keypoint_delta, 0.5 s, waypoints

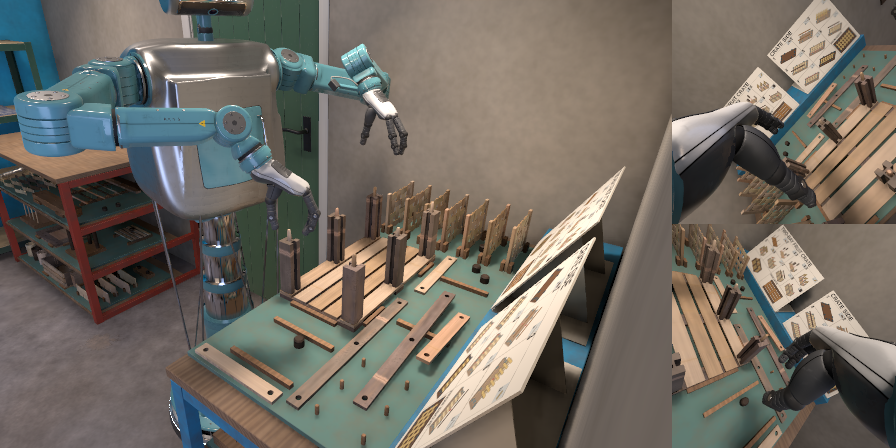R -83 376 793, 0 100 0, 99 0 -17, 50, tips 15 14 125, 21 79 126, 4 79 126. L 120 294 1108, 0 100 0, -70 0 71, 96, tips 15 12 123, 21 -106 124, 4 -106 125. Base. Camera 655, 1 43 91, 100 -2 0

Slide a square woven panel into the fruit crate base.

R500500500504500500495500502t500500500i500500500m500500500 L500500501499500499499499499i500500500 B517523384
